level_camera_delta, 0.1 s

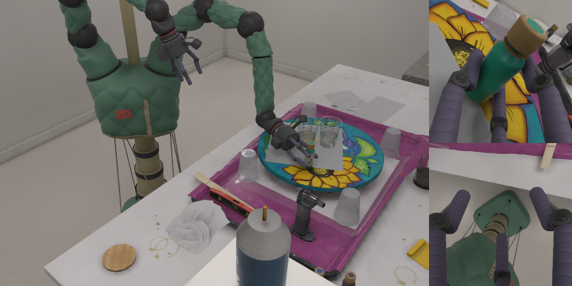R -98 573 1256, 37 93 -4, 0 -4 -100, 69. L 304 821 1112, 53 18 -83, -34 -85 -40, 43. Camera 1804, -1 56 83, 100 3 0

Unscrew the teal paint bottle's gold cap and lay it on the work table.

R510504502501502501500 L498463501500500500492
